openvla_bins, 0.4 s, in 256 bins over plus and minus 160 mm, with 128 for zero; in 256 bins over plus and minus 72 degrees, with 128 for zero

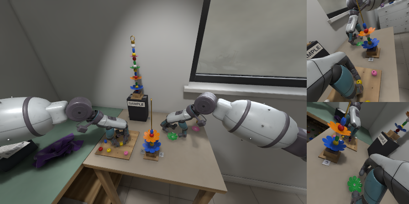R 113 179 581, 0 86 50, -90 -22 38, 34, tips 24 21 139, 23 96 140, 9 55 93. L -166 207 527, 7 92 39, -86 25 -44, 3, tips 22 -40 153, 24 -73 154, 9 -54 83. Base. Head 10 30. Camera 1270, 0 -87 -50

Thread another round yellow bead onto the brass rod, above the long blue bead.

128 128 128 128 128 128 74 128 128 128 128 128 128 128 128 128 128 125 126 128 128 128 0 128 128 128 128 128 128 128 127 126 128 128 128 128 128
